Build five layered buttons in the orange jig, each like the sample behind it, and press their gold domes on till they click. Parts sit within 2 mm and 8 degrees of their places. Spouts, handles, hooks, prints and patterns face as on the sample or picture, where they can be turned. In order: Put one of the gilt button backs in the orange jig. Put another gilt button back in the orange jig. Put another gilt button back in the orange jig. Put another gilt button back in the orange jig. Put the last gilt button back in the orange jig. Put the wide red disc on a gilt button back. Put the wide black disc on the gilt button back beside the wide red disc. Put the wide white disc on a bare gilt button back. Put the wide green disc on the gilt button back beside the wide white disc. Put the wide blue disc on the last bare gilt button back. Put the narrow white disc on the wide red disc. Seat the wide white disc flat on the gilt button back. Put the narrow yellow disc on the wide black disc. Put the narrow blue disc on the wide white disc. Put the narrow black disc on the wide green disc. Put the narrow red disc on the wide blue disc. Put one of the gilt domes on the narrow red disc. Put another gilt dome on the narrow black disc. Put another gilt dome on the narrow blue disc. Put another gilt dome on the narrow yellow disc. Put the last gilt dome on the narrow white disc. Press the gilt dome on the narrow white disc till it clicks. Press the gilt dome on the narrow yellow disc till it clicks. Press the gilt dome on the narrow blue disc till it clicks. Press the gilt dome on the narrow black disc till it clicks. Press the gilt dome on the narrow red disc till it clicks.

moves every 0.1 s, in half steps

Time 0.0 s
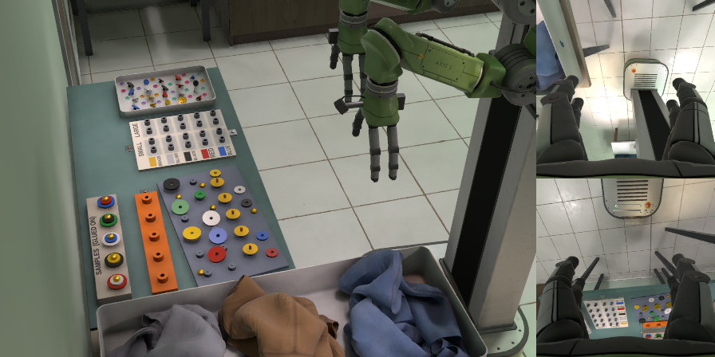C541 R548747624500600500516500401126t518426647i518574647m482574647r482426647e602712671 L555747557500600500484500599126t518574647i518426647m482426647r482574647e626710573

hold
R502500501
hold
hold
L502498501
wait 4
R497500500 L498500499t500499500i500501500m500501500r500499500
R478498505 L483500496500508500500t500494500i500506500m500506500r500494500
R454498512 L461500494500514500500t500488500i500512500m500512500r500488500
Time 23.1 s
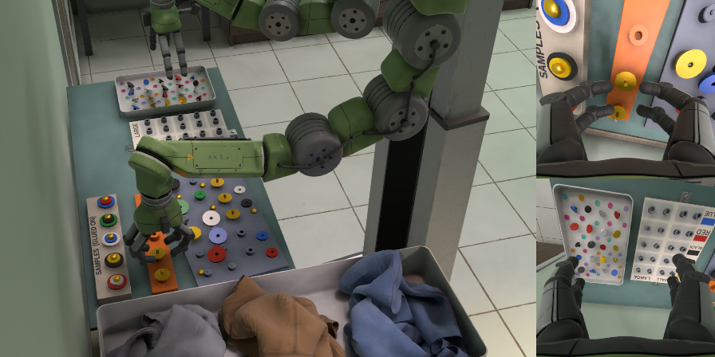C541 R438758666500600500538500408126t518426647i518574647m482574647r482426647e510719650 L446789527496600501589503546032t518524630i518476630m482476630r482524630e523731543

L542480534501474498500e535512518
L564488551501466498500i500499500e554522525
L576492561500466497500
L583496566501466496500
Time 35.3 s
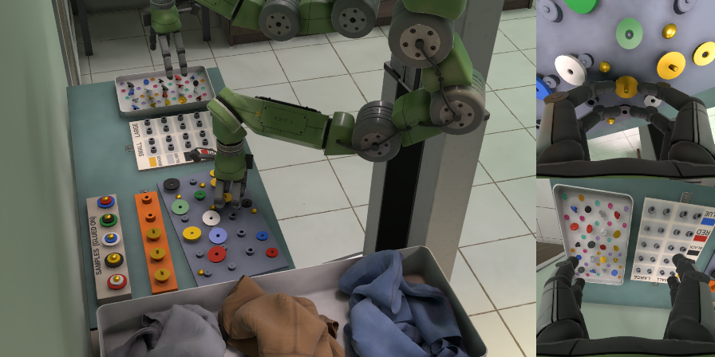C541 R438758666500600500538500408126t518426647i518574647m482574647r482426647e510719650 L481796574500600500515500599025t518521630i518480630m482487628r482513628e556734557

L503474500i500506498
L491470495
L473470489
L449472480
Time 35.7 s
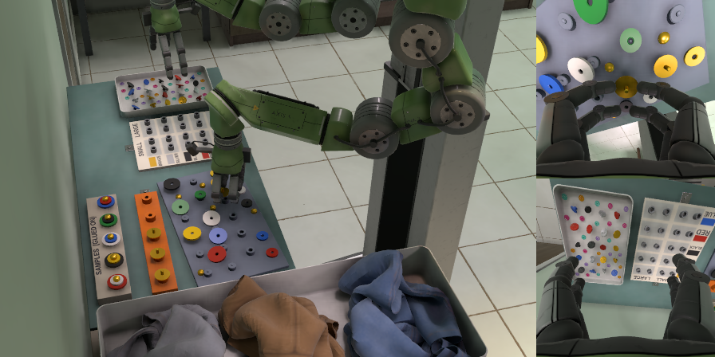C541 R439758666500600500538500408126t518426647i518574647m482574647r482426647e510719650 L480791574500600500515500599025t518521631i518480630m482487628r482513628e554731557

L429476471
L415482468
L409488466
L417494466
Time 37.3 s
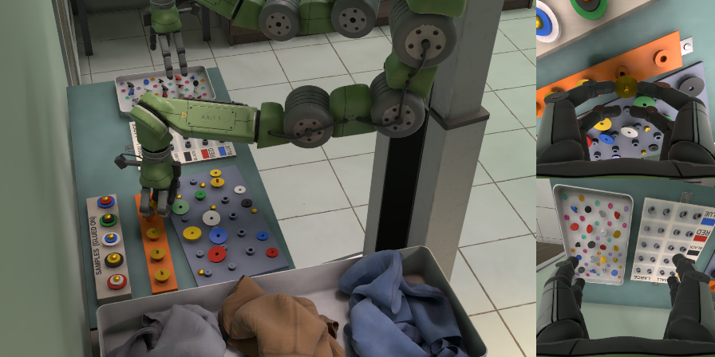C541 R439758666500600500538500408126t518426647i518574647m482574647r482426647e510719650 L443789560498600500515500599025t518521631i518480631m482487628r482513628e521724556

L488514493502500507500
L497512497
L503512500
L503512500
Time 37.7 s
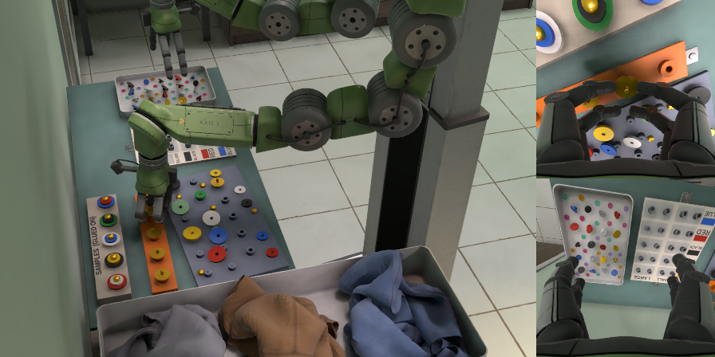C541 R439758666500600500538500408126t518426647i518574647m482574647r482426647e510719650 L440792559494600501515499599025t518521631i518480631m482487628r482513628e520725555

L503512500t500498499i500503499
Lt500500501i500501500
L503502500t500501500i500499500m500499500r500501500
Lt500502500i500498500m500498500r500502500
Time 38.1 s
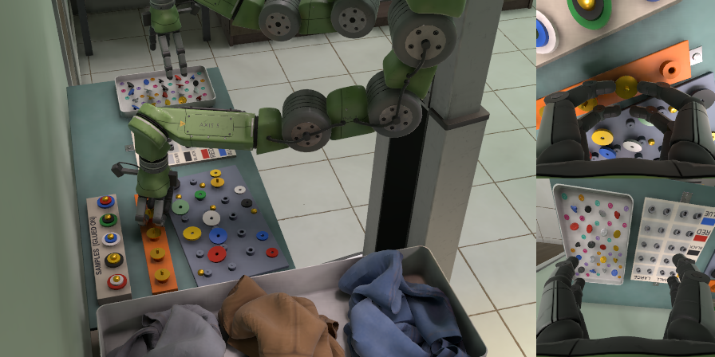C541 R438758666500600500538500408126t518426647i518574647m482574647r482426647e510719650 L440794559494600501515499599025t518521631i518480631m482487628r482513628e520726555

Lt500503499i500497500m500497500r500503500
Lt500504500i500496500m500493501r500507501
L501498498t500501500i500498500m500493502r500507502
Lr500506502
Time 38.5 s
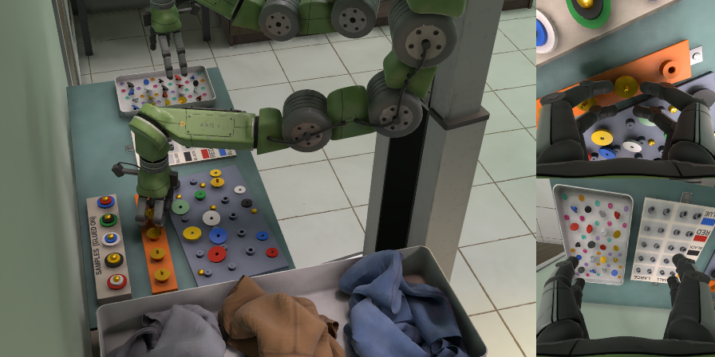C541 R439758666500600500538500408126t518426647i518574647m482574647r482426647e510719650 L440794559494600501515499599032t518525631i518477631m482482629r482518629e520726555

Lm500497501
L503494500t500499500
L503486500m500498500r500501500
L503478500
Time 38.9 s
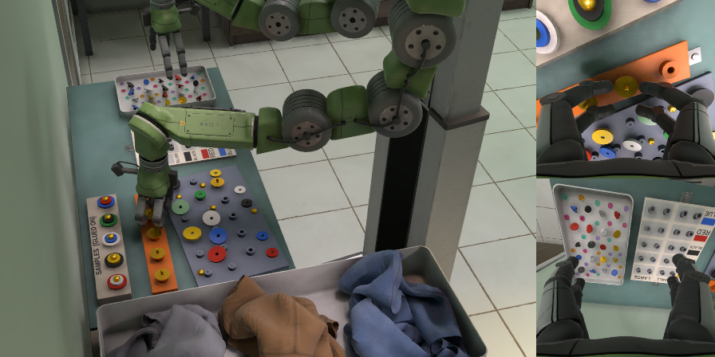C541 R438758666500600500538500408126t518426647i518574647m482574647r482426647e510719650 L440794559494600501515499599031t518524631i518476631m482478630r482522630e520726555

L504470498r500501500
L514470508t500501500i500499500m500498500r500502500
L529476521
L550484537500500497500
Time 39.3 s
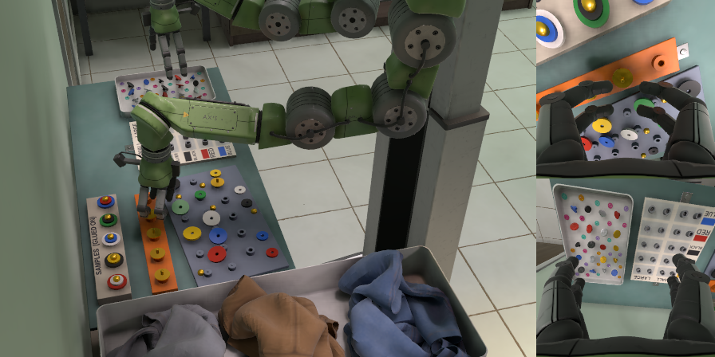C541 R438758666500600500538500408126t518426647i518574647m482574647r482426647e510719650 L442788561494600501515500599032t518524631i518476631m482476630r482524631e523725556

L565490550498500496500
L573494556498500496500
L577498557
L576500556501500496500
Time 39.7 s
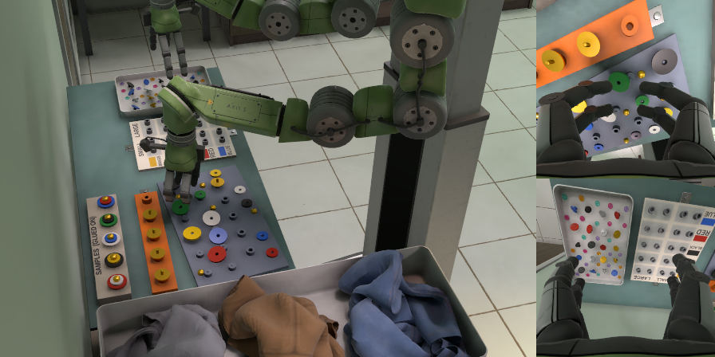C541 R439758666500600500538500408126t518426647i518574647m482574647r482426647e510719650 L456786572496600500515501599033t518524631i518476631m482475630r482525631e535727559

L575504557501500496500e551510510
L571504555501500496500e547512509
L567506551499500494500
L556504542
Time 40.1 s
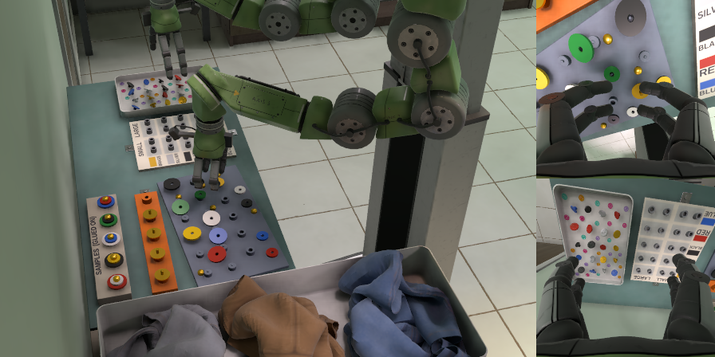C541 R438758666500600500538500408126t518426647i518574647m482574647r482426647e510719650 L471787583498600500515500599033t518524631i518476631m482475630r482525631e546729561

L540504530
L523502516
L511502506
L504500501501500498500
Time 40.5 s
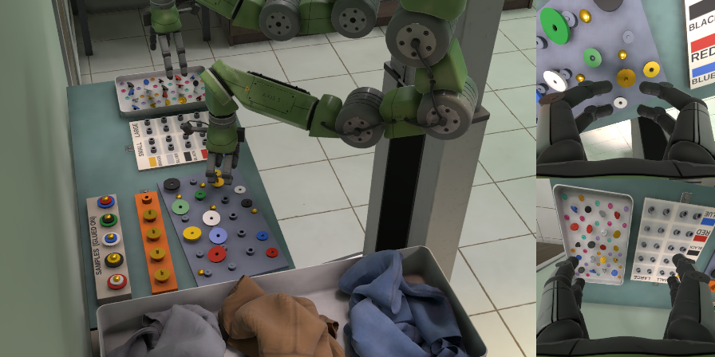C541 R439758666500600500538500408126t518426647i518574647m482574647r482426647e510719650 L476788588499600500515500599033t518524631i518476631m482475630r482525631e549729561

hold
L501498498
L501510498
L503526500
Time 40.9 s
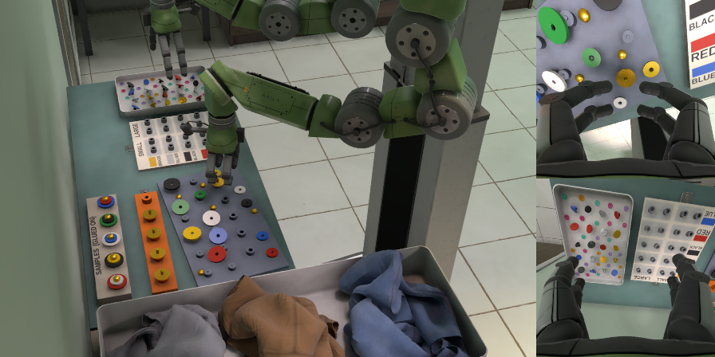C541 R438758666500600500538500408126t518426647i518574647m482574647r482426647e510719650 L476789588500600500515500599033t518524631i518476631m482475630r482525631e549729561

L504534498
L503530500
L501522498
L503516500
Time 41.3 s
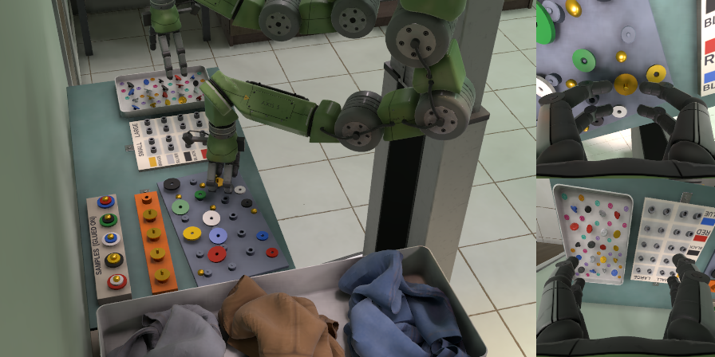C541 R438758666500600500538500408126t518426647i518574647m482574647r482426647e510719650 L476795588500600500515500599033t518524631i518476631m482475630r482525631e549731561

hold
L503502500
hold
Lt500499500i500501500
L501498498t500494500i500505500m500505500r500495500
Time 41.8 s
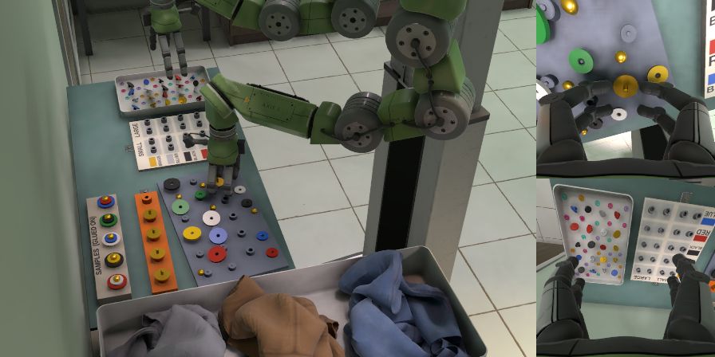C541 R439758666500600500538500408126t518426647i518574647m482574647r482426647e510719650 L476796588500600500515500599033t518524631i518476631m482475630r482525631e549731561

hold
Li500505500m500505500r500495500
Lt500502499i500500499m500505500r500495500
Lt500502499i500502499m500501500r500499500
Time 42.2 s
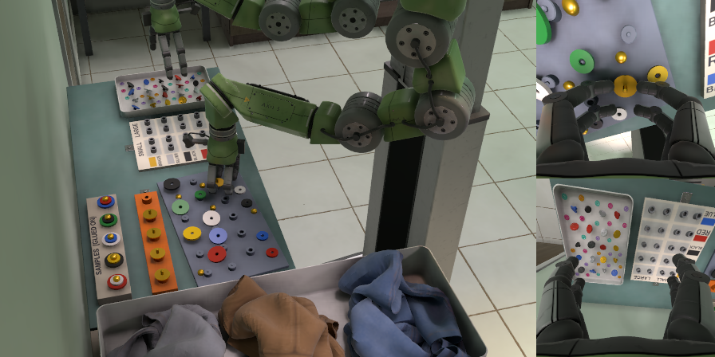C541 R438758666500600500538500408126t518426647i518574647m482574647r482426647e510719650 L476796588500600500515500599027t518521631i518478631m482481630r482519631e549731561

Lt500499499i500505498m500502499r500498499
Lt500496498i500507498m500503498r500497498
Li500505498
L503496500t500495499i500506498m500504499r500496499
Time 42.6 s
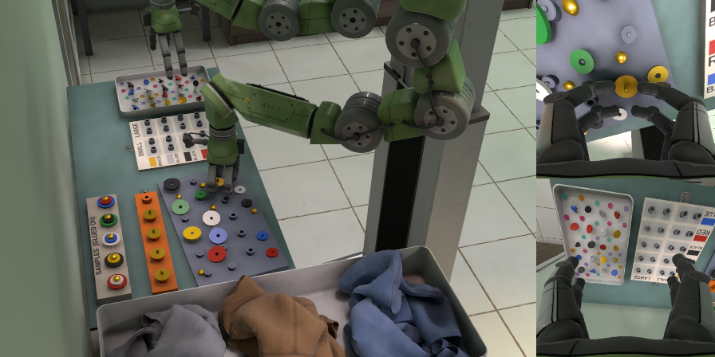C541 R438758666500600500538500408126t518426647i518574647m482574647r482426647e510719650 L476796588500600500515500599026t518521630i518480631m482484629r482516629e549731561

L503490500
L501482498t500495499i500507498
L501476498t500495497i500508497m500502499r500498499
L492472494
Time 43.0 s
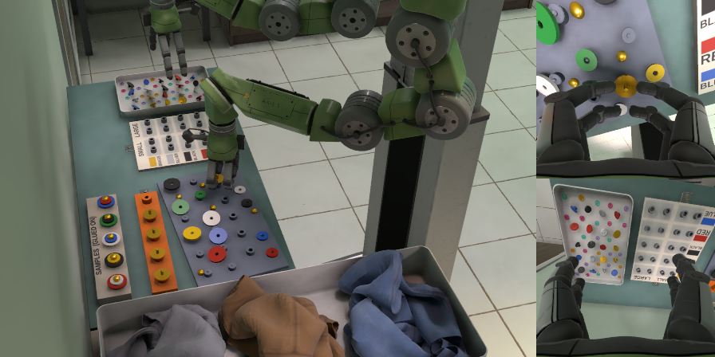C541 R438758666500600500538500408126t518426647i518574647m482574647r482426647e510719650 L476792588500600500515500599025t518520631i518480631m482487628r482513628e549730561

L473470489t500494497i500510496m500503499r500497499
L448470481
L428476475
L417482469
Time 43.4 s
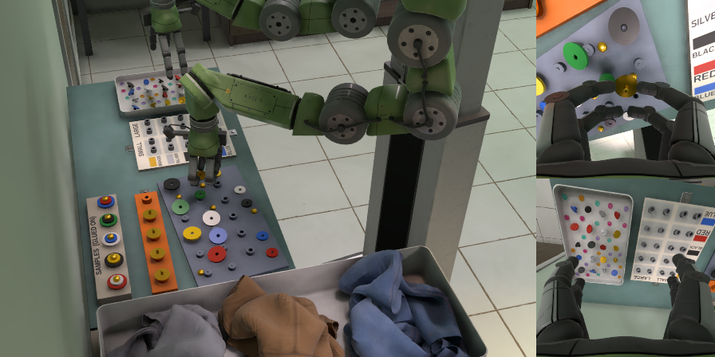C541 R439758666500600500538500408126t518426647i518574647m482574647r482426647e510719650 L466788584500600500515500599025t518521631i518480631m482489627r482510627e540727562

L414488467
L420496469
Re500498500 L424502473t500495497i500508496m500499500r500501500e429488499
Re500496500 L439504477e442492499
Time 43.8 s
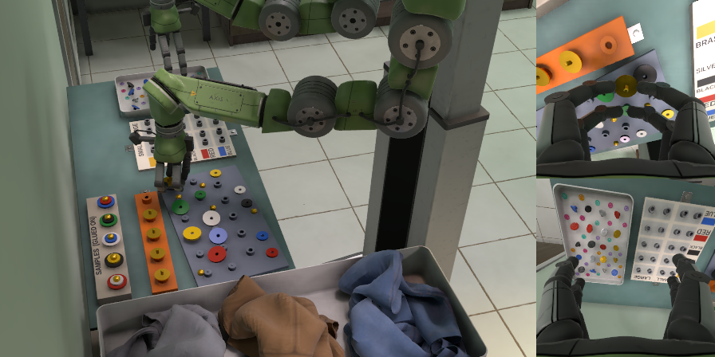C541 R438758666500600500538500408126t518426647i518574647m482574647r482426647e510719650 L447787578501600500515500599025t518521631i518480631m482489627r482511627e524723563

L457506483t500495498
L478504490m500499501
L493502497
hold
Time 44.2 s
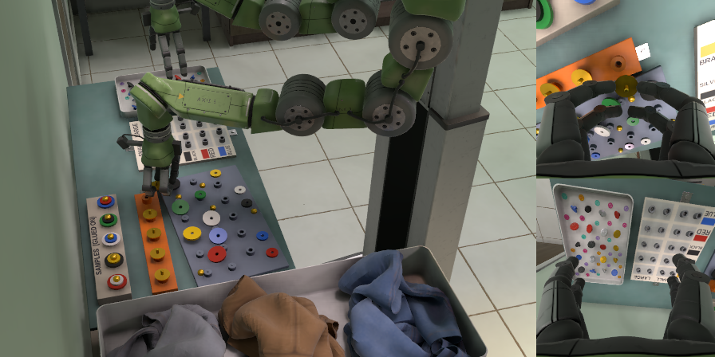C541 R438758666500600500538500408126t518426647i518574647m482574647r482426647e510718650 L442788576500600500515500599025t518521631i518480631m482488628r482511627e519722563

L503498500
Lt500496498i500507497
L491504495500500503500r500501501
L473510489501500506500
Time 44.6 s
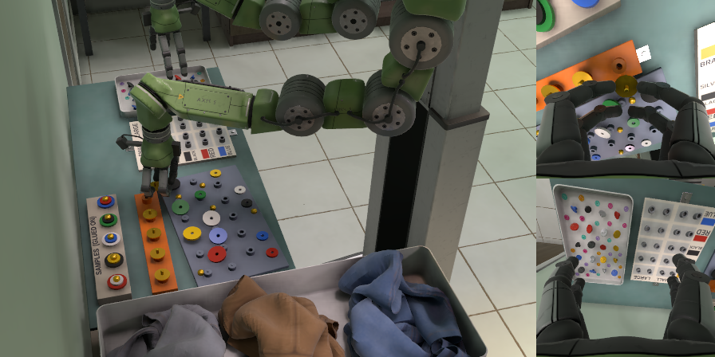C541 R439758666500600500538500408126t518426647i518574647m482574647r482426647e510718650 L442788576499600500515500599025t518521631i518480631m482488628r482511628e518722562

L469512488502500507500
L476512488502500510500
L489514494
L498512496
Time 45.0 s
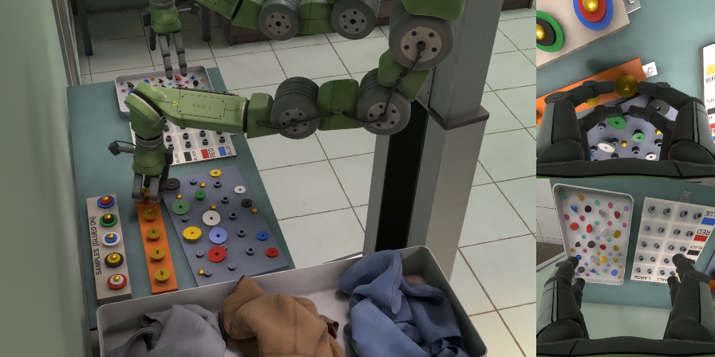C541 R438758666500600500538500408126t518426647i518574647m482574647r482426647e510718650 L436792574495600501515500599025t518521631i518480631m482488628r482512628e516723562

L503512500
L503512500m500499500
L503510500t500498499i500503499
Lt500501500i500500501m500501500
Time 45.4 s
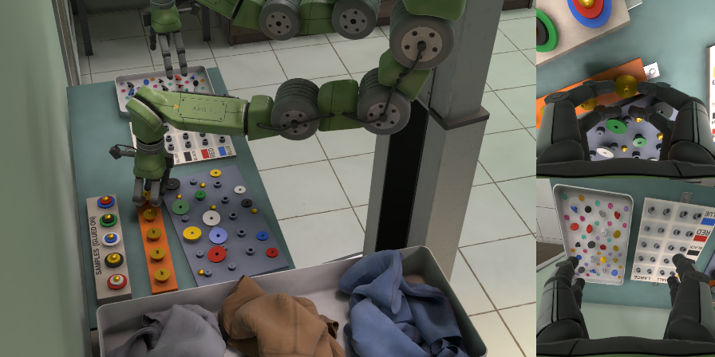C541 R438758666500600500538500408126t518426647i518574647m482574647r482426647e510718650 L436794574494600501515500599025t518521631i518480631m482488628r482512628e516724562

Li500499500m500499500r500501500
Lt500502500i500498500m500498500r500502500
L503500500t500503500i500497500m500497500r500503500
Li500495499m500491501r500509501
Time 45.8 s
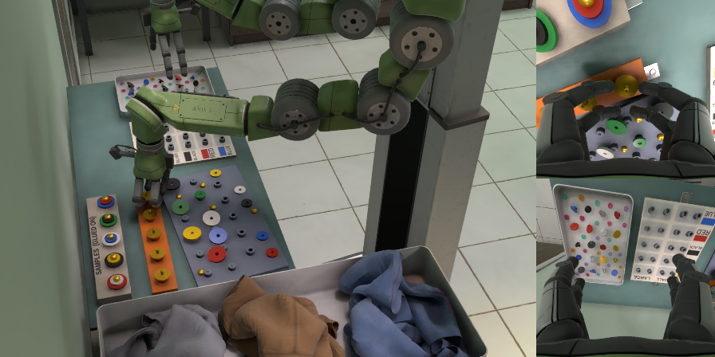C541 R438758666500600500538500408126t518426647i518574647m482574647r482426647e510718650 L436794574494600501515500599030t518523631i518478631m482485628r482514628e516724562

Li500498500m500492502r500509502
Lm500493502
Lt500499500i500501500r500504501
L503492500
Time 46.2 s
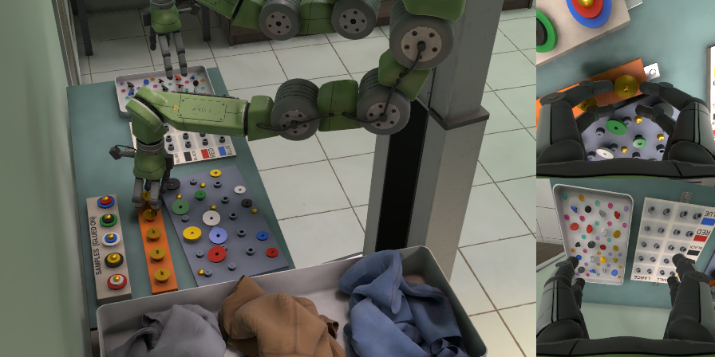C541 R438758666500600500538500408126t518426647i518574647m482574647r482426647e510718650 L436794574494600501515500599031t518524631i518476631m482478630r482522630e516724562

L503486500
L503478500
L504470498
L513470487503494497500t500505499i500495499m500494500r500506500
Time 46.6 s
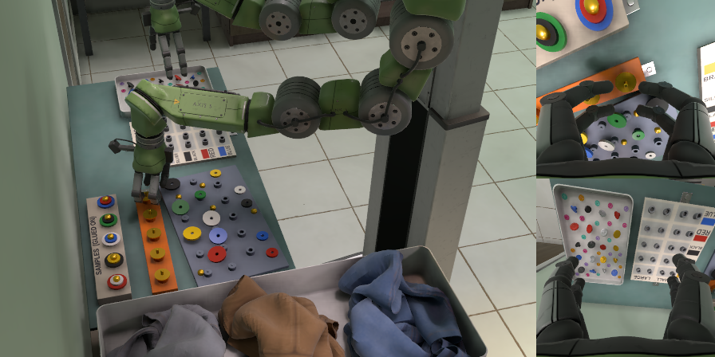C541 R438758666500600500538500408126t518426647i518574647m482574647r482426647e510718650 L436789574494600501515499599031t518523631i518477631m482477630r482523630e516722562

L528478471508488491500
L548484454511482486500t500504500i500496500
L562488439511480483500
L571492431509480482500e536504465
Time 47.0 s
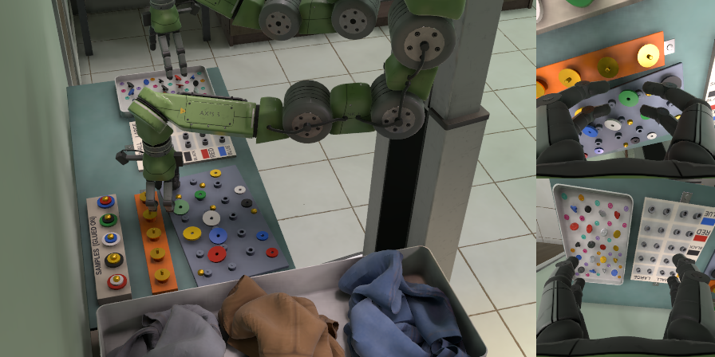C541 R438758666500600500538500408126t518426647i518574647m482574647r482426647e510718650 L446786564503600508502492600040t518528631i518472631m482472630r482529630e521721556

L572494430508480483500i500499500
L573498428508480483500
L573500428508480481500
L572500430506482479500
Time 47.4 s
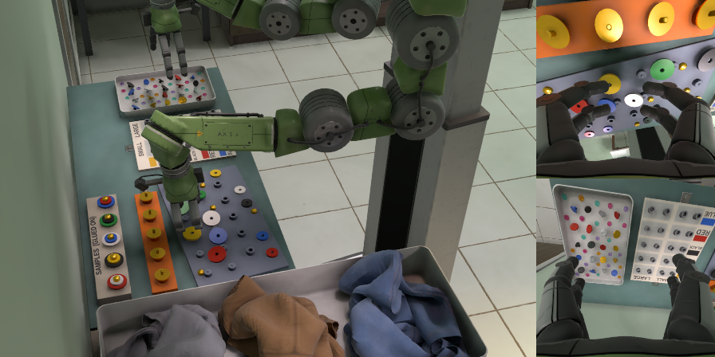C541 R439758666500600500538500408126t518426647i518574647m482574647r482426647e510718650 L459786551511598514488487598041t518528631i518471631m482471630r482529630e529722550

L572500430506482479500
L569504433506482479500
L566504437506480479500e514492473
L553504450504484483500e508494478
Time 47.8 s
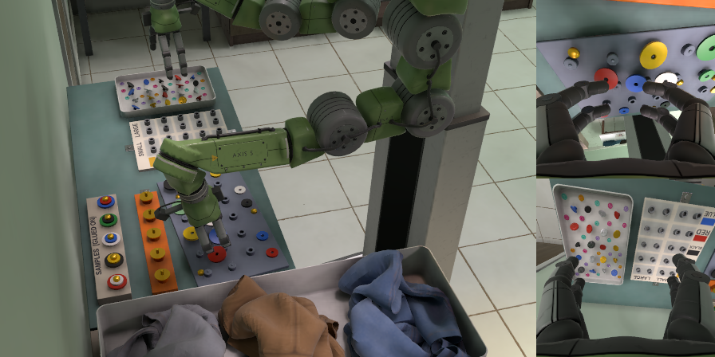C541 R439758666500600500538500408126t518426647i518574647m482574647r482426647e510718650 L475786537523595522471485595041t518528631i518471631m482471630r482529630e534720544

L537504463503486484500e499494482
L522502479
L510500490501496496500
hold
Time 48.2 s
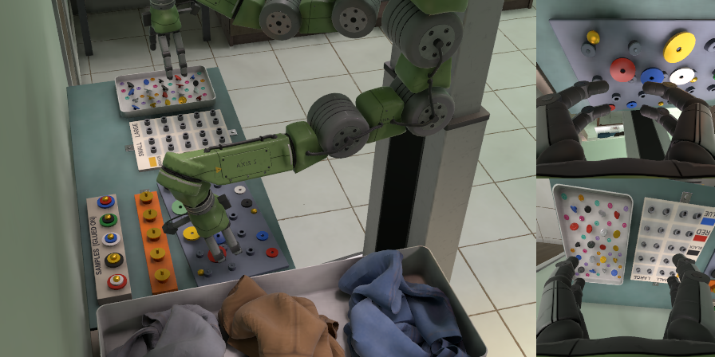C541 R438758666500600500538500408126t518426647i518574647m482574647r482426647e510718650 L479787533527593525466485593041t518528631i518471631m482471630r482529630e534719542

hold
L502500501500502500500
L503516500500508503500
L503532497502512504500
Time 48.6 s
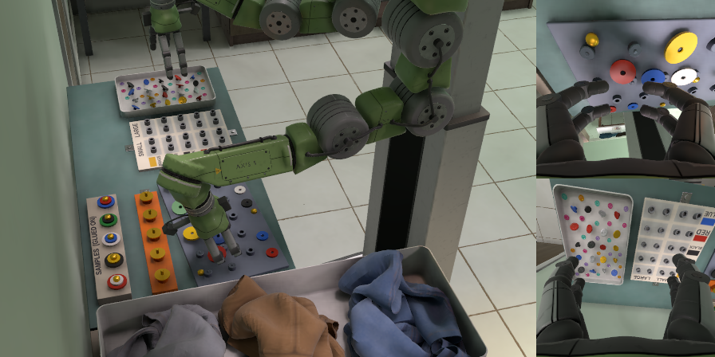C541 R439758666500600500538500408126t518426647i518574647m482574647r482426647e510718650 L479788533527593524468485594041t518528631i518471631m482471630r482529630e534720542

L504534498
L501526498
L501518498499502502500
L501512498
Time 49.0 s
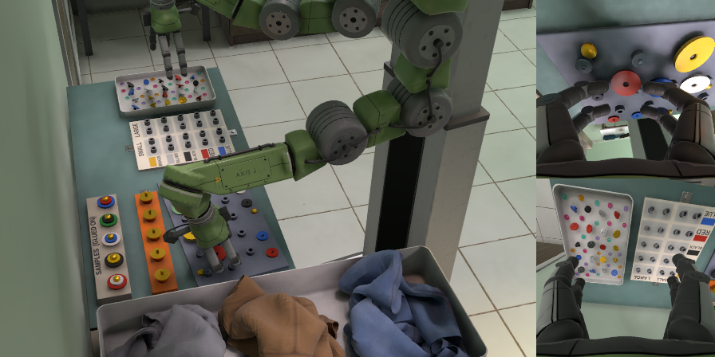C541 R438758666500600500538500408126t518426647i518574647m482574647r482426647e510718650 L479794532528593524472484595041t518528631i518471631m482471630r482529630e534723542

L502506501
hold
hold
Lt500497500i500503500m500503500r500498500
Lt500495500i500505500m500505500r500495500
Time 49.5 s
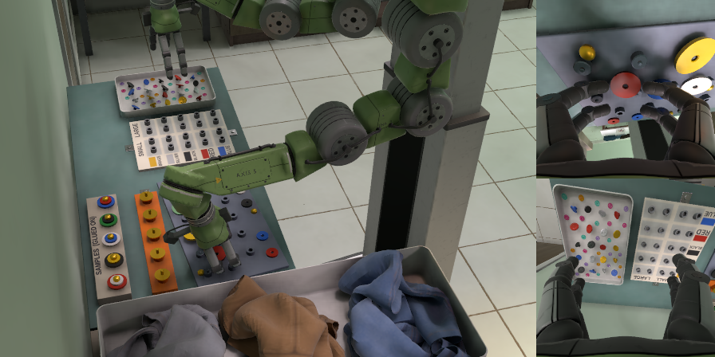C541 R439758666500600500538500408126t518426647i518574647m482574647r482426647e510718650 L479795533527593523472484595040t518528631i518472630m482472630r482529630e534724542

Li500505500
Lt500497500i500505500m500505500r500495500
Lt500503500i500499500m500505500r500495500
Lt500502499i500501499m500501500r500498500
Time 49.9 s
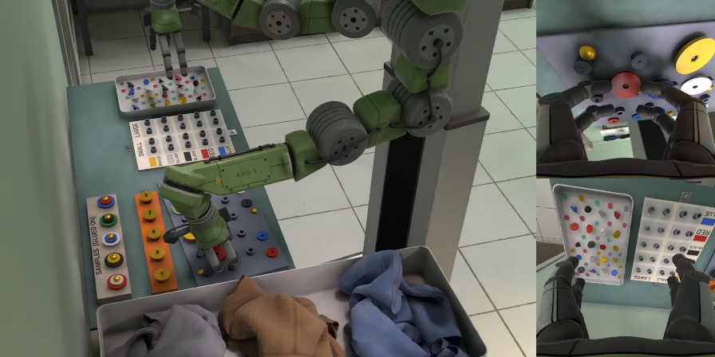C541 R439758666500600500538500408126t518426647i518574647m482574647r482426647e510718650 L479795532527593523472484595034t518525631i518475631m482477630r482523630e534723542

Lt500499499i500504498m500502499r500498499
Lt500495499i500508498m500505498r500495498
L503498500
L503492500t500495499
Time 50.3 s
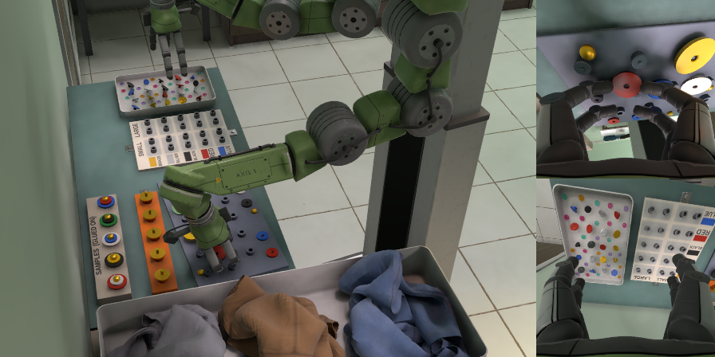C541 R439758666500600500538500408126t518426647i518574647m482574647r482426647e510718650 L479795532527593523472484595032t518525631i518477630m482482629r482518629e534723542

L503488500t500495498i500507498m500502499
L503480500t500494497i500509497m500503499r500497499
L503474500502502501500t500493497i500511496m500504499r500496499
L498474499501514506500
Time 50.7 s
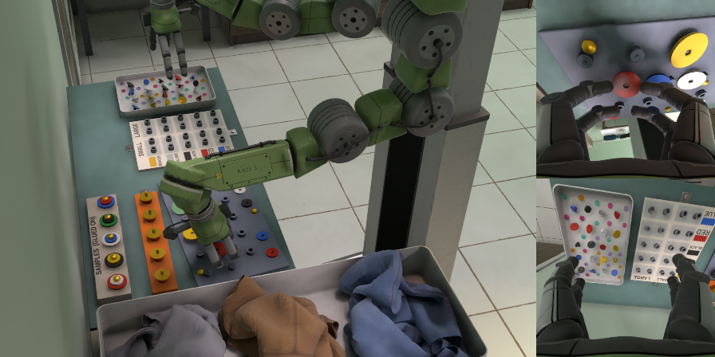C541 R438758666500600500538500408126t518426647i518574647m482574647r482426647e510718650 L479791532527593523473484595032t518524631i518477631m482486628r482515628e535722542

L497480497500526510500
L494480495500534513500
L489478491503536513500i500509497m500499501r500501501
L486478489501538511500t500495497i500508497m500498501r500502501
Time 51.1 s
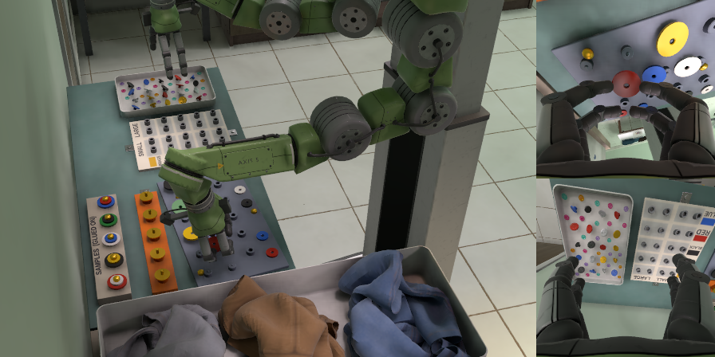C541 R439758666500600500538500408126t518426647i518574647m482574647r482426647e510718650 L477787531524595519495482598031t518524631i518477631m482487628r482513628e535721543

Re498498499 L484480487500536513500t500496499i500506498m500497502r500504502e496512502
Re497506500 L484482487498536512500t500497499m500496502e499510502
L484484487498536512500i500505498r500503501
L483486486500538510500m500497501r500502501
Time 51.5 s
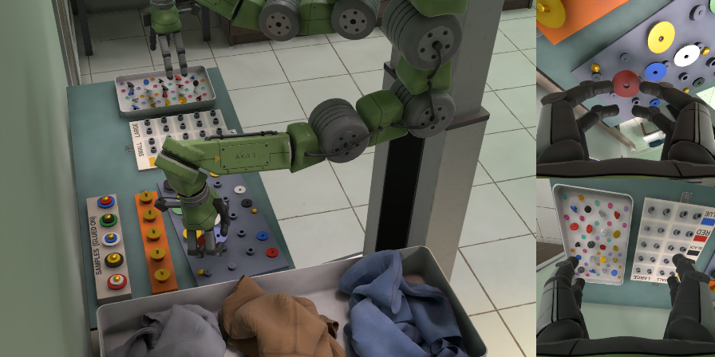C541 R439758666500600500538500408126t518426647i518574647m482574647r482426647e510719650 L473784528520597512522483596031t518524631i518477631m482483630r482517629e535723543

L481486485500538510500t500498499r500502501
L481488485497536510500t500497499r500501500
L481490485495536509500t500496498i500506497m500502499r500499499
L481492485497538507500t500495498i500508497m500503499r500497499
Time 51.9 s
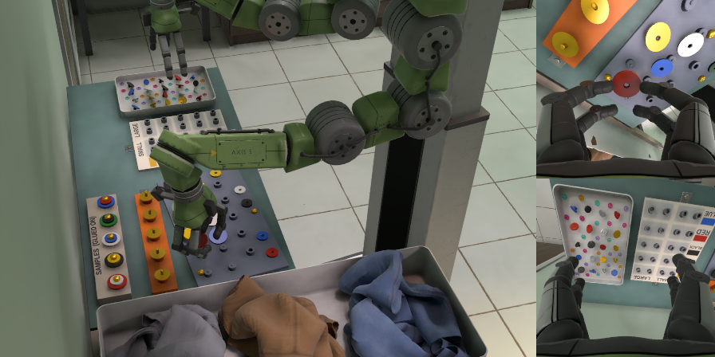C541 R438758666500600500538500408126t518426647i518574647m482574647r482426647e510719650 L469781525516599506548487587032t518525631i518477631m482482630r482518630e533724543

L481492485497538507500t500494497i500509496m500504498r500496498
L481492485497536507500
L481494485497538507500
L480496484495538506500
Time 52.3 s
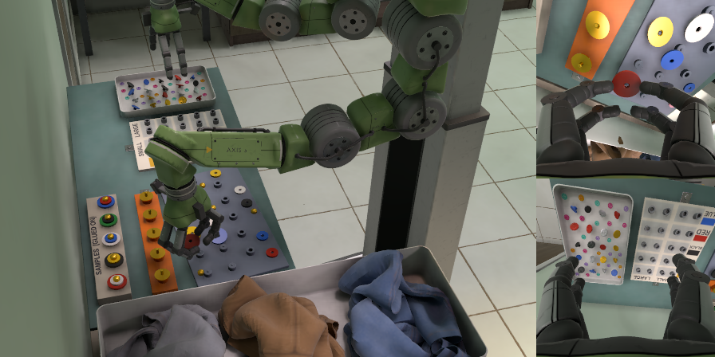C541 R438758666500600500538500408126t518426647i518574647m482574647r482426647e510719650 L464780522512599500570492571031t518525631i518477631m482486628r482515628e531726543

L480496484495538506500t500495498i500508497r500501501
L480498484495538506500m500499501
L481498485493538505500
L483498486493538505500i500507498r500501501
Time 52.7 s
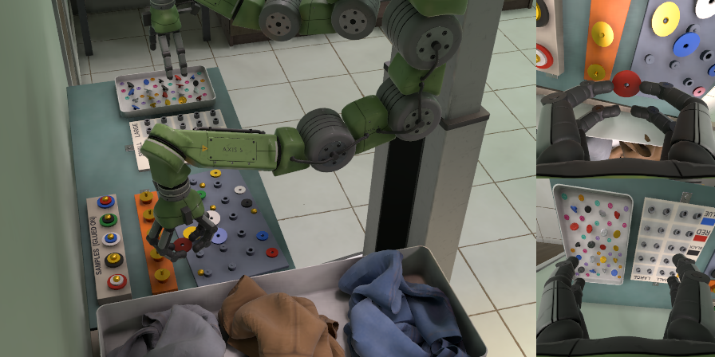C541 R438758666500600500538500408126t518426647i518574647m482574647r482426647e510719650 L459780518507600494587497549031t518524632i518477631m482485629r482515629e529728542

L484498487493536505500t500496498i500506498m500498501r500502501
L488500490493530502500i500505498
L492500494494524501500t500497499m500497501r500502501
L498500496497514500500r500502501
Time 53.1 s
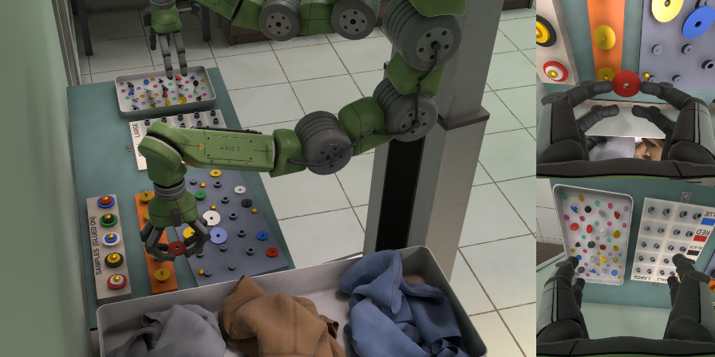C541 R439758666500600500538500408126t518426647i518574647m482574647r482426647e510719650 L456780516504599488596500528031t518524631i518477632m482483630r482517630e528730543

hold
hold
Lt500496498i500506497m500501499r500499499
L500500497m500502499r500498499
L486508489502500501500t500495498i500507497
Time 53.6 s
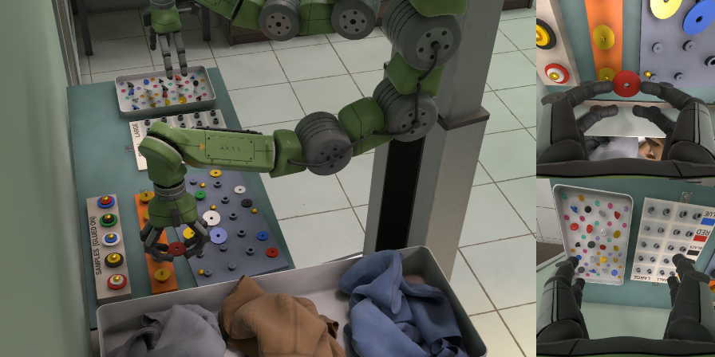C541 R439758666500600500538500408126t518426647i518574647m482574647r482426647e510719650 L456780516503599488597500526031t518525632i518477631m482483630r482518630e528730543

L472518477504500501500i500508497m500502499r500498499
L469524475504500501500m500502499
L473524479
L483524486503500503500
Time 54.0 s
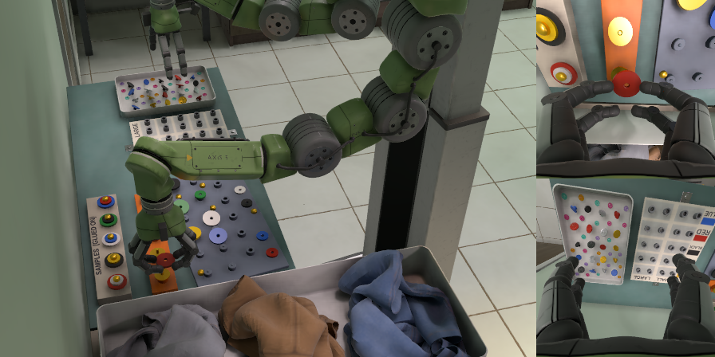C541 R438758666500600500538500408126t518426647i518574647m482574647r482426647e510719650 L450785511504599490597499526031t518525632i518477631m482485628r482516629e522729539

L491520492
L500518497503500503500i500507497m500499500r500501500
L501514498502500501500m500499501
L502518501i500506498
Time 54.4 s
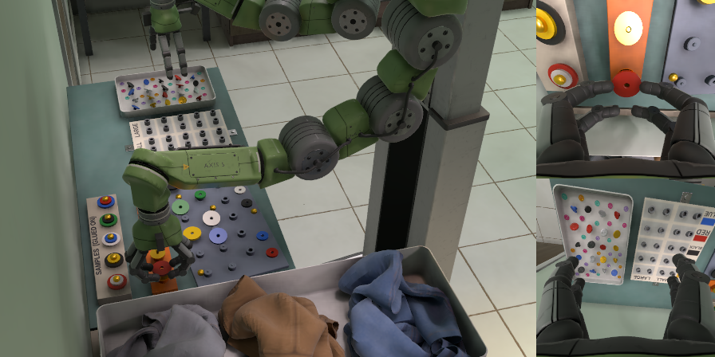C541 R439758666500600500538500408126t518426647i518574647m482574647r482426647e510719650 L448789511503600492596499526031t518525632i518477631m482485628r482516629e521730538

L500518500t500497498i500505498
L502514501t500499499i500502499m500500499
L503506500t500501500i500499500m500500499
Lt500502500m500499499r500501500
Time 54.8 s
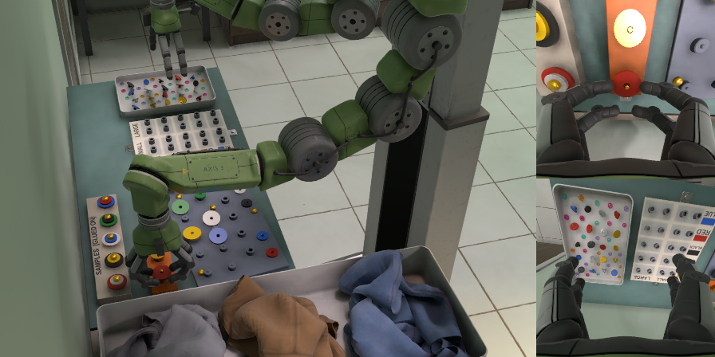C541 R438758666500600500538500408126t518426647i518574647m482574647r482426647e510719650 L448792511503600492597499526032t518525631i518477631m482484628r482517629e521730538

Lt500503500i500497500m500498500r500502500
Lt500504500i500494500m500490502r500509501
Lt500502499i500497499r500509501
Lt500500499m500492501r500507501
